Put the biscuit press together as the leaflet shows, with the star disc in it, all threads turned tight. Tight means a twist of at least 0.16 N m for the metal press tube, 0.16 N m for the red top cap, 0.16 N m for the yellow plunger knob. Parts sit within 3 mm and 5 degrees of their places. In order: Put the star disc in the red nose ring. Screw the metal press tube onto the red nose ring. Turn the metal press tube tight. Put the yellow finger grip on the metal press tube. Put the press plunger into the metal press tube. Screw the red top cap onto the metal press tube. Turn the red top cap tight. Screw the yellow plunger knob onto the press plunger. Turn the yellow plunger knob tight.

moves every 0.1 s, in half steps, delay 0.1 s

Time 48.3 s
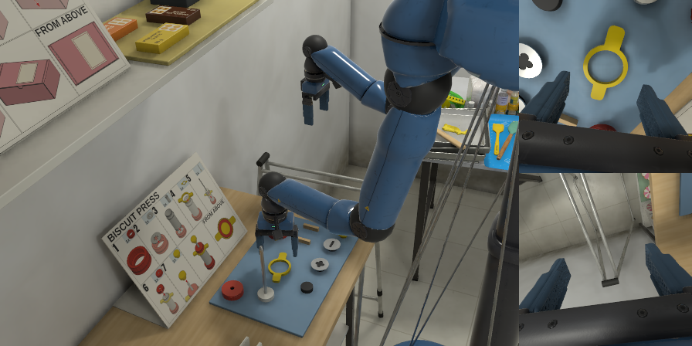C535 R532727650500600500446500416094e587693598 L495779546500600500401500514084e549703490

hold
L500502500
hold
hold
L500512500
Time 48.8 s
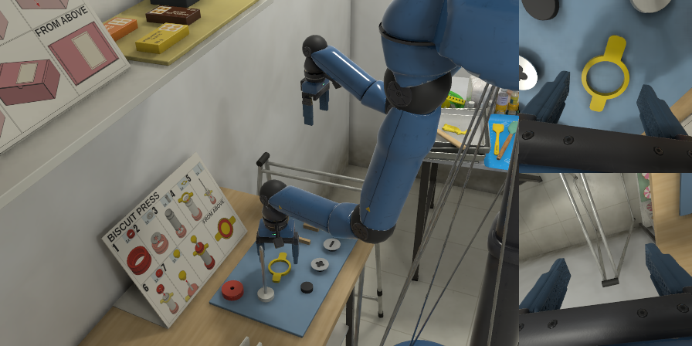C535 R532727650500600500446500416094e587693598 L495781545500600500401500514084e549703489

L500526500
L500530500
L500528500
L500520500
L500510500
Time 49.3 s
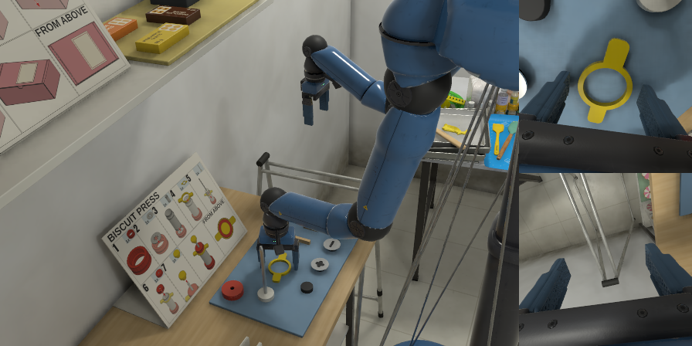C535 R532727650500600500446500416094e587693598 L495788545500600499401500514084e548702491

L500504500
hold
hold
L500500500500500500473
hold
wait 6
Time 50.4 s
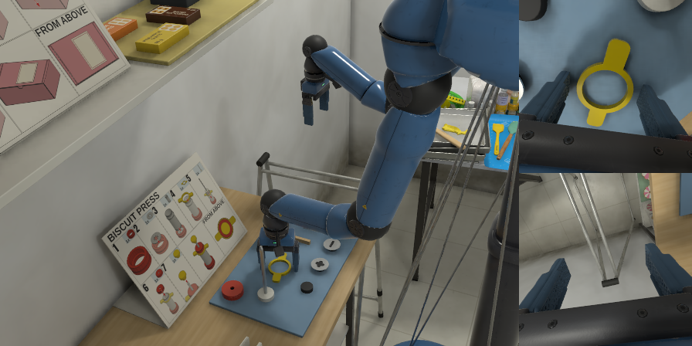C535 R532727650500600500446500416094e587693598 L495789545500600500401500514084e547702491

hold
hold
hold
L500500500500500500492
L502490500
L502470500
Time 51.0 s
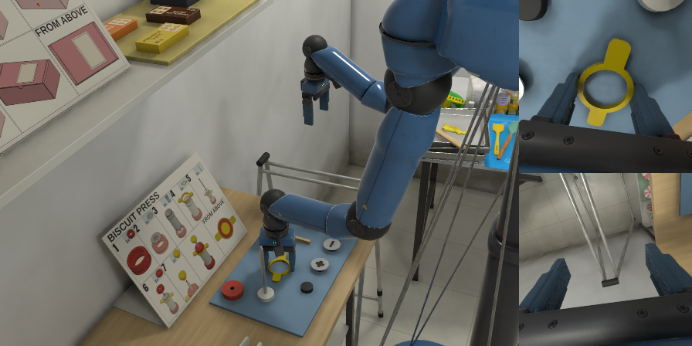C535 R532727650500600500446500416094e587693598 L495788545500600500401500514064e548702491

L500442500
L500416498
L500400504
L501394514
L501398534
